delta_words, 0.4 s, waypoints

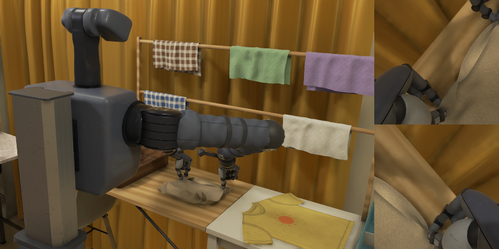R 177 665 1390, 0 100 0, 27 0 96, 0, tips 15 42 123, 17 52 124, 7 45 63, -10 43 56, -22 42 51. L 5 665 1469, 0 100 0, -79 0 -62, 0, tips 15 -39 123, 17 -53 124, 7 -45 63, -10 -43 56, -22 -42 51. Base. Camera 680, 1 28 96, 100 -4 0

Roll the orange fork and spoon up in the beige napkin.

R right 3 up 10 away 3 tipaway 2 cw 1t501508497i501492497m500499501r500500500l500500500 L right 4 up 10 away 6 tipaway 1 ccw 1 tipright 2t501489496i502510496m500500500r500500500l500500500 B500500500
